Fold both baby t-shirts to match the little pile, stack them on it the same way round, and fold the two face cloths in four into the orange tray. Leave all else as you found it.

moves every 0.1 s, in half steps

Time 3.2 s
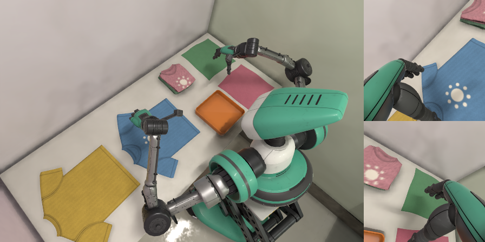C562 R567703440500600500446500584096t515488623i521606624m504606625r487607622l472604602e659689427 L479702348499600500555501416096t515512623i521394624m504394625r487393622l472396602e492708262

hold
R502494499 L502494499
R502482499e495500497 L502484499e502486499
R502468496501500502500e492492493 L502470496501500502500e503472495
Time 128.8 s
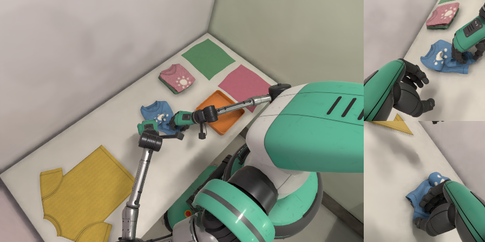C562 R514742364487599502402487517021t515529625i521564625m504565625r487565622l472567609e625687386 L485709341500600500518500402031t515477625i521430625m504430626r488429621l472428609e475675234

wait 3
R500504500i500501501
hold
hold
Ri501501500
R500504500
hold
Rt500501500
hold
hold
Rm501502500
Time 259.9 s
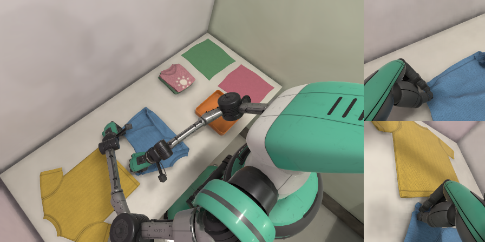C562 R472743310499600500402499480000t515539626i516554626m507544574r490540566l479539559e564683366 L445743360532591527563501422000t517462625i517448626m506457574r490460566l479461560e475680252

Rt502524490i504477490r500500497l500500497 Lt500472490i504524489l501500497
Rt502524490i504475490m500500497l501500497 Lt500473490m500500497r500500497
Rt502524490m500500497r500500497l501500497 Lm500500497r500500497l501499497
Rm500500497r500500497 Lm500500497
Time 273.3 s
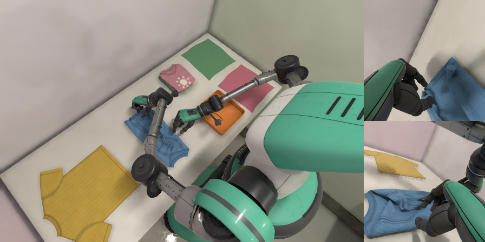C562 R515730356465587465410459489011t515528624i515565625m506544574r490540566l478540559e624661402 L467732381475592469565492425011t515472624i515435625m507456574r490460566l479461560e485676293

R517470511510504487500 L504466482517510480500
R517476508505508489500 L501468473515512481500
R517478505505508489500 L495468468515514484500
R518480504507508490500 L491472458514514483500
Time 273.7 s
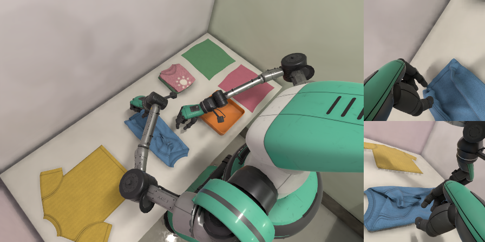C562 R518725359471591472406467491011t515528624i515565625m506544574r490540566l478540559e629658401 L468725377484597482558494419011t515472624i515435625m507456574r490460566l479461560e478676281

R517482503507508490500 L486474451512514484500
R517486500505510489500 L482474447514514486500
R515488495505510489500 L481478445514514486500
R514490494507508490500 L479482444512514484500
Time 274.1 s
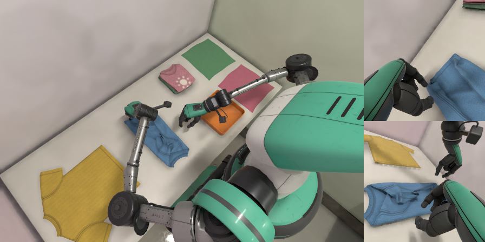C562 R522722359476595478403474496011t515528624i515565625m506544574r490540566l478540559e633658400 L465720367492599493549498413011t515472624i515435625m507456574r490460566l479461560e472675263

R511494494506506491500 L481486448511512486500
R508496494504506496500 L484490456508508489500
R506498497503504497500 L488494472506506494500
L493496487
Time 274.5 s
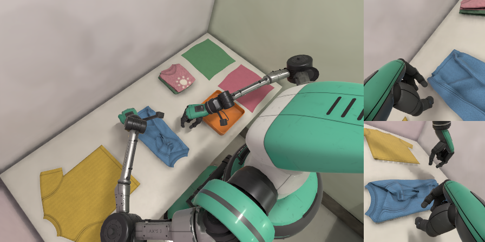C562 R524721358479596482402478499011t515528624i515565625m506544574r490540566l478540559e634659400 L463718358499600500543500410011t515472624i515435625m507456574r490460566l479461560e470673251

hold
L500500500
hold
R496500496499502499500t500494500i500506500 L501502499499502499500
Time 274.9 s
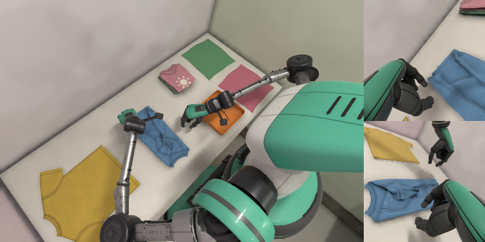C562 R524721359479596483402478499011t515528624i515565625m506544574r490540566l478540559e634659400 L462718358499600500542501409011t515472624i515435625m507456574r490460566l479461560e470673250

R490500493499506496500 L501506499500508497500
R480500489497512494500 L501512499501516496500
R471500486497518494500i499502500 L501516496501522496500
R463500484496522493500t500499500 L503520494500526494500
